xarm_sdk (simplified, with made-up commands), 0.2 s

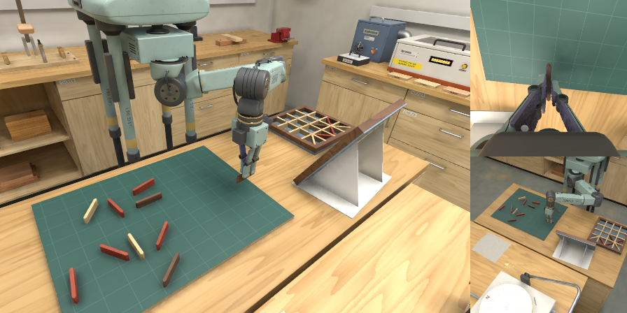R 664 -1 83, 1 0 -100, -99 -12 -1, 7. Base. Camera 1146 -441 548, -65 53 -55, 61 79 4
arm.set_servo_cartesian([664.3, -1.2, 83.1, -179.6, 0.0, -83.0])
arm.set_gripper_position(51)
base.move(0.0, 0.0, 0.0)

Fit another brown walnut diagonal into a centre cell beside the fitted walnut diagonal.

arm.set_servo_cartesian([650.9, 49.4, 85.1, -180.2, 0.2, -78.5])
arm.set_gripper_position(3)
base.move(-0.1, -0.1, 0.0)
